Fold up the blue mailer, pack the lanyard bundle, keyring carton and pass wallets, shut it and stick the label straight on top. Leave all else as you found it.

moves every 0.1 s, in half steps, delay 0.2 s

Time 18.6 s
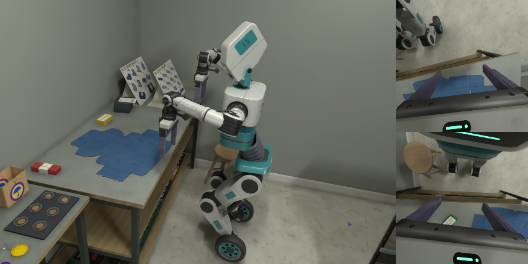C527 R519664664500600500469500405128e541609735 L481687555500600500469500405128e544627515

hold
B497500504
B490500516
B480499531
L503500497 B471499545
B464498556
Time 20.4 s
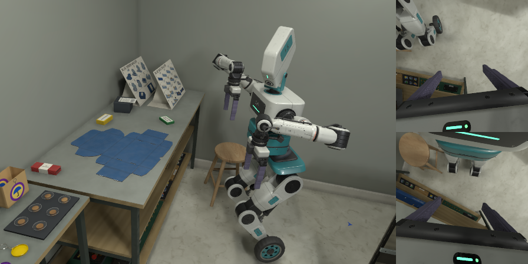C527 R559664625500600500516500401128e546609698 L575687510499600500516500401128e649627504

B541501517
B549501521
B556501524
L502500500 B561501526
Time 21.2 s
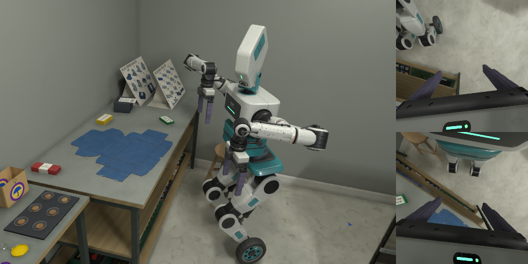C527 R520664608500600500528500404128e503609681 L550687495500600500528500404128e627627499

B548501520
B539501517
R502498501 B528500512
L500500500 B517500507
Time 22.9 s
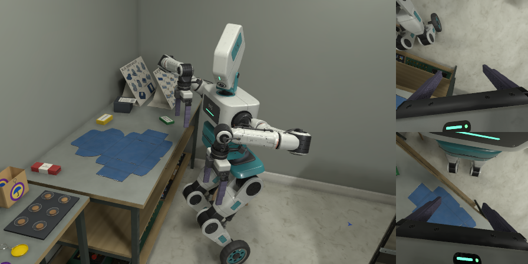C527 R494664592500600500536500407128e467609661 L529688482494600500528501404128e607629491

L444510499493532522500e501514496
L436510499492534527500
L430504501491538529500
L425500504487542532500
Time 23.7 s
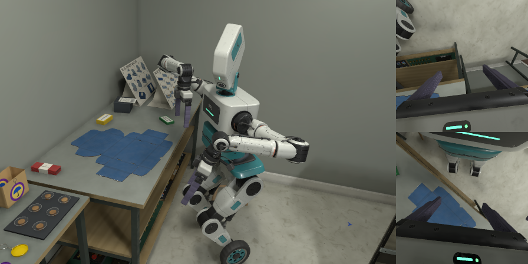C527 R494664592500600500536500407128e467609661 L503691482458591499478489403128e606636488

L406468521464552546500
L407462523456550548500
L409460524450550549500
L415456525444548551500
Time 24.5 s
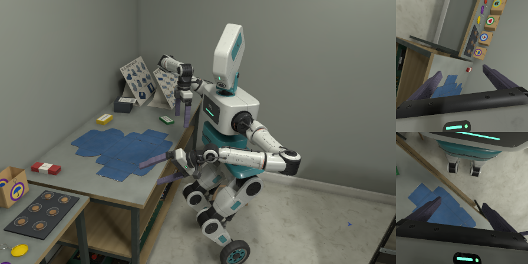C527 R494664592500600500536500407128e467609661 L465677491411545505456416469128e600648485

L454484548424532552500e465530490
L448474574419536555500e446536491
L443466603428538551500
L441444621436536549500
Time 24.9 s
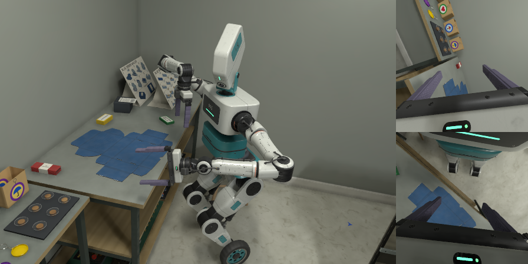C527 R495664592500600500536500407128e467609661 L453672499402513514491405529128e594655483

L443430638440536548500
L451424646440536548500e395496501
L460424654440538550500e385484510
L470432656444540551500e385476518
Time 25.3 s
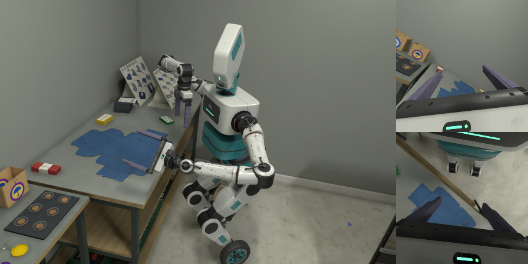C527 R494664592500600500536500407128e467609661 L439659529411488544543443570128e569662482

L481452651450542547500e387476528
L491472638454544540500e392478537
L499494624458546531500
L504514610461546524500
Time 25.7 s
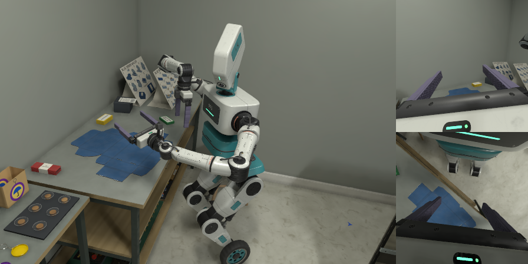C527 R494664592500600500536500407128e467609661 L434646559432483572574489567128e550658486

L510532599463544515500e416484553
L513546585461542510500e424488558
L513556571460538506500e430482560
L514560558459534500500e437478561
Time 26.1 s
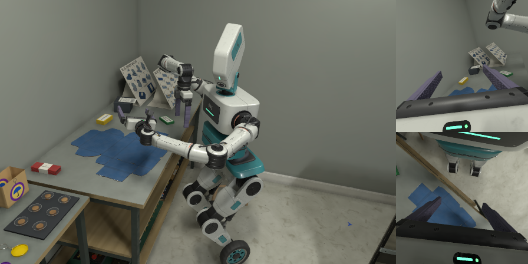C527 R494664592500600500536500407128e467609661 L434649584464499593591521535128e529653496

L515564546460530495500e445482561
L514562532460526495500e453480559
L513560521459524494500e458480562
L514556513461520491500e461478561
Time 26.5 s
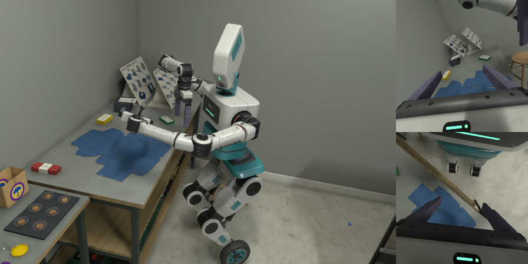C527 R494664592500600500536500407128e467609661 L437662597490528596596528502128e515649510

L514550507463516491500e468482555
L513540501465514492500e476484551
L512536497469512491500e477486551
L511530495473510492500e484486543
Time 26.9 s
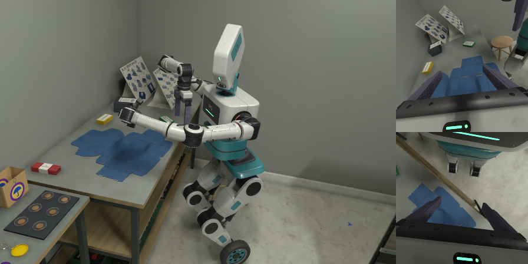C527 R494664592500600500536500407128e467609661 L440674600508555583596519479128e507645523

L511524493476506494500e486490534
L508518492478504493500e489494531
L507514494482504494500
L507510496489504497500
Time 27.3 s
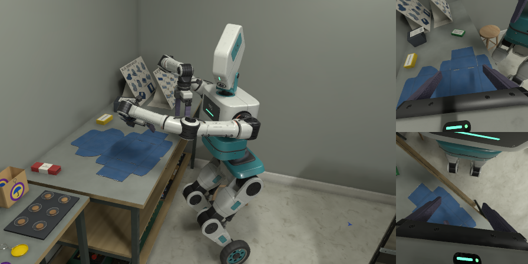C527 R494664592500600500536500407128e467609661 L443681599517570569595507469128e503642532

L505506495491502498500
hold
hold
R475512516500538498460 L500550502500500498460
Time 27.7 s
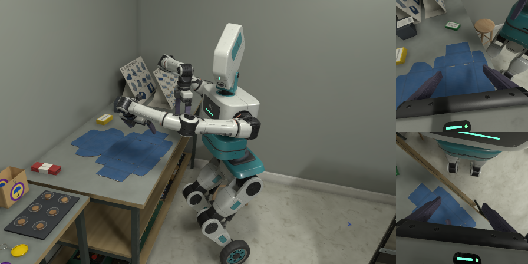C527 R494664592500600500536500407128e467609661 L444683598521577561594500466128e502641537

R452526530498578499460 L502590501500500498460
R441530535497592497460 L500570500500500500460
R443528535497592497500e499502562 L500522500
R443528537500590498460e504500559 L500500500500500500473
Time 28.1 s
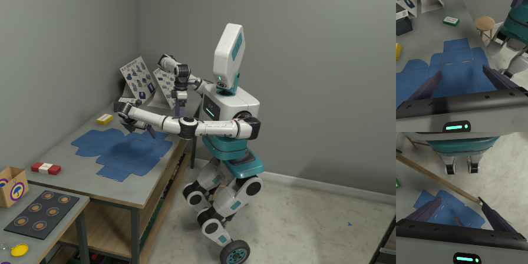C527 R489667595501600499508499400128e466609667 L444693598522577560594499466128e501646536

R441530537500590498460e503504555
R441530535500592498462e502506551 L500500500
R443530535500592498500e503506547
R443530537500590498500e506506542
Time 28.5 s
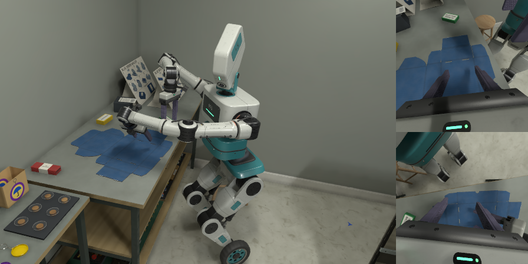C527 R475674604502600496435498424067e466611682 L444696598522576561594499466080e502648536

R441530537500590498500e507506535
R441528537501592498500e506506533
R441528537501592498500e505508530
R441530537501590498500e504508526
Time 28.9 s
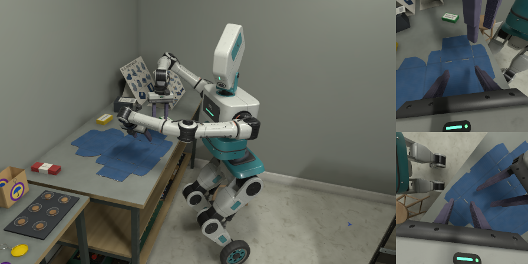C527 R464680611501600495403500475050e467612689 L444696598522576561594499466080e502648536

R441530535501590498500e503506522
R441528535501592498500e502506518
R441530537502592500500e502506516
R442530539502592500500e503504512
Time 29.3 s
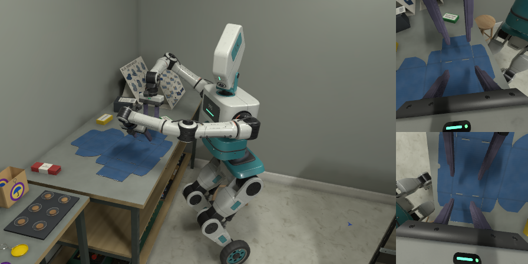C527 R449687620501600496414503551050e468614696 L444696598522576561594500466080e502648536

R442530539504592499500
R439528538504590499500
R441530537504590499500
R443530537504588499500e488524503
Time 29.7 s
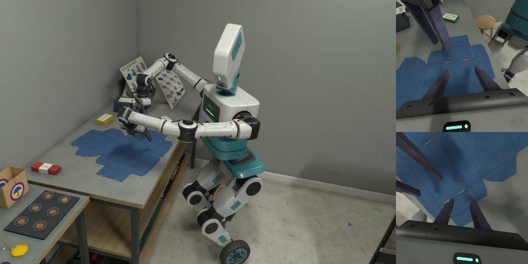C527 R437693628500600497460503592050e468615697 L445696598522576561594500466080e502648536

R448528533504580499500
R466518523502552500500
R486506510500522502500
hold
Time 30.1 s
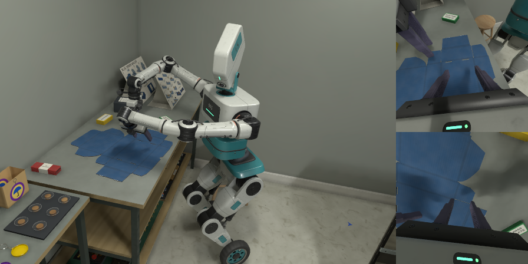C527 R424700636501600500529500596050e466620697 L444696598522576561594499466080e502648536

hold
hold
R500528500e492522502 L498528500
R500554500e486538501 L498556500
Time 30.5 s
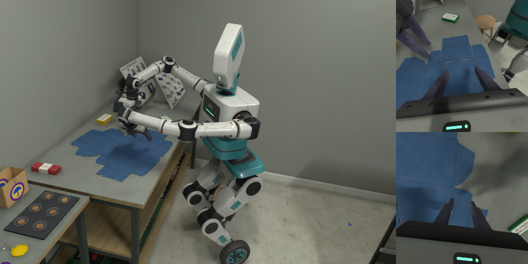C527 R423700637500600500534500594050e466620698 L445696598522576561594499466080e502648536

R498562500 L496570501499500502500
R500554500 L498564500499500502500
R500544500 L500550500
R498534500 L500538500
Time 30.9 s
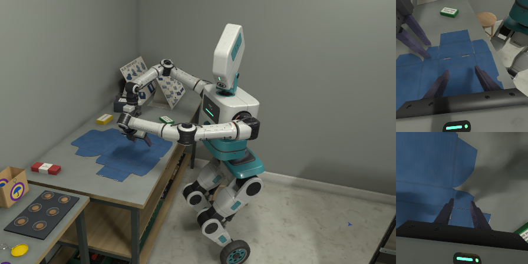C527 R423709637500600500534500594050e464625698 L444706598522577560594500466080e501653536

R496520499502496500500 L498520500500496500500
R491516496502494500500 L498510500500494500500
R482516492500488500500 L497510503500488500500
R470516489500482500500 L495510505500482500500
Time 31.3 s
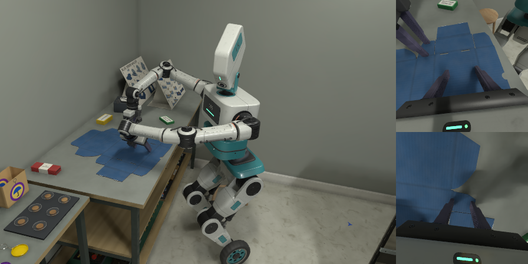C527 R423715637500600500532500595049e462628697 L444713598521577561595500468080e502657536

R464516486502478500500 L494510508500478500500
R458516481500474500500 L494510510500476500500
R455516478500472500500 L494510510500472500500
R455516474500472502500 L494510508500470500500
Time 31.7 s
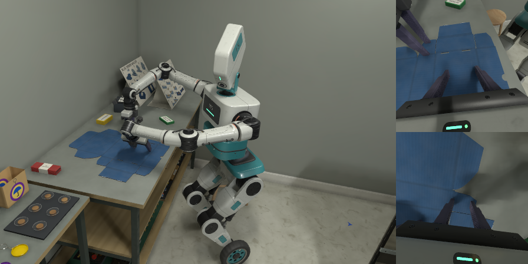C527 R417715634500600500519500598049e460630691 L443713599512577563598500481080e505657528

R458518473500472502500 L494510508500472500500
R462518472500472500500 L494510510500474500500
R467516473500476500500 L494510508500476500500
R473518476500480502500 L495510505502480500500
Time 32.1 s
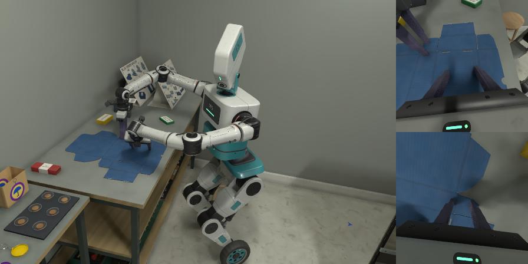C527 R409715629500600500498500600049e457633683 L442713600499577564600500502080e508656520

R479518482500486500500 L495510503500486500500
R486514487500490500500 L497510503500490500500
R492500492
R496486501
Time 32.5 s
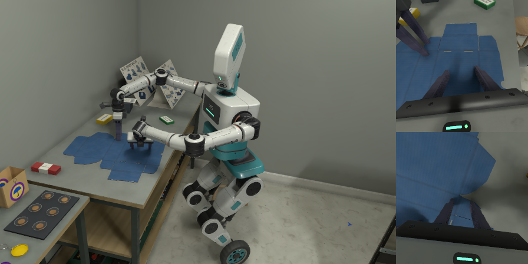C527 R405715625500600500485500599049e456635677 L441713600491577563599500514080e510655517

R505474530492508500500 L500518502
R514472556483516498500 L500526502
R509482547487512497500
R502494518496506499500 L499528502
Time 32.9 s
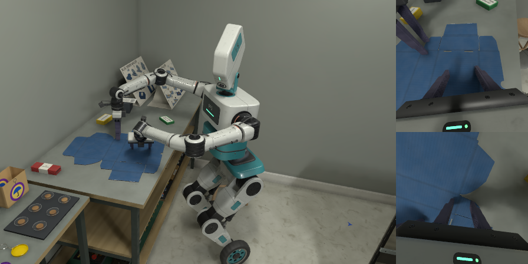C527 R405712627500600498486502599050e457633681 L441713600490576564599500515080e511655517

hold
R499502502500500498500
R497504503
hold
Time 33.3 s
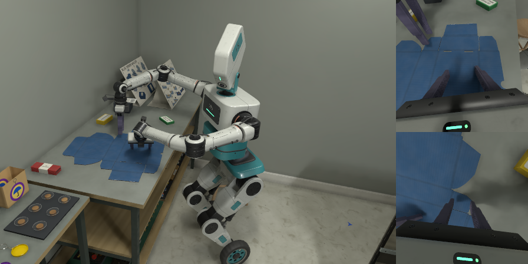C527 R406709633500600492492508599050e459632691 L441713600490576564599500515080e511656517

R498506500
R501516506500506500500
R505526511500512500500
R508530515500516500500e504500517
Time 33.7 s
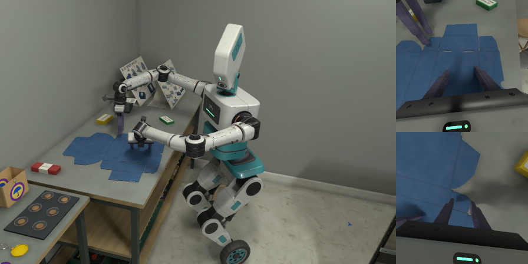C527 R407710634501600492493508599050e459633691 L441713600490576564599500515080e511656517

R508530515500514500500e504500516
R502518510500508500500
R499508502
R500510490
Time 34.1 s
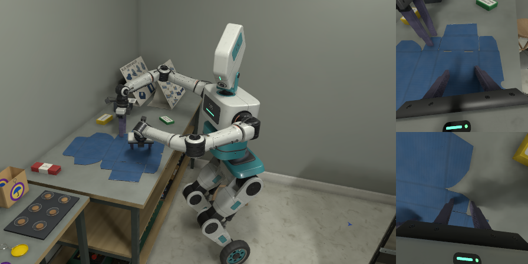C527 R408715636499600491503509600050e460633694 L441713600490576564599500515080e511656517

R499508480500500498500
R499508478
R499506486
R497492488
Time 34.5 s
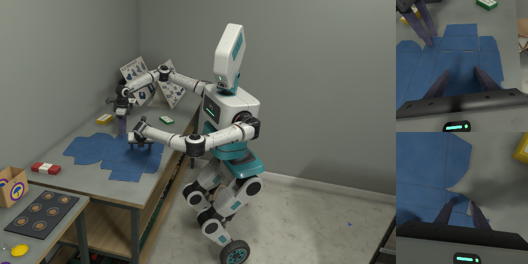C527 R408715635499600492504508600050e460633693 L441713600490576564599500515080e511656517

R499478486
R498464482
R499464478
R499478480
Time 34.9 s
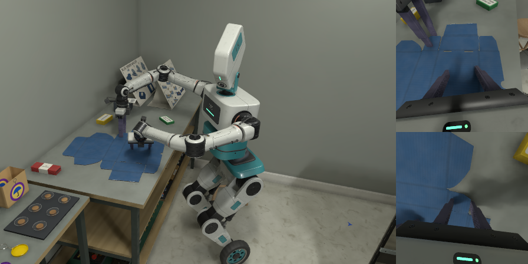C527 R408713634499600493504507600051e460632692 L441713600490576564599500516080e511655517

hold
R501512504494500499500 L501528504
R500526518492500500500
R500534518491500498500
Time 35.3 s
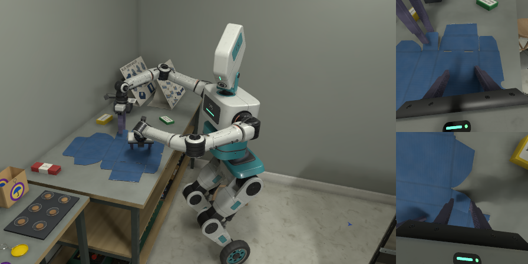C527 R408708633499600493504507600051e460631692 L441713600490576564599500516080e511655517

R498532509491500498500
R497520495490500500500
R498506484490500500500
R498488482485498499500
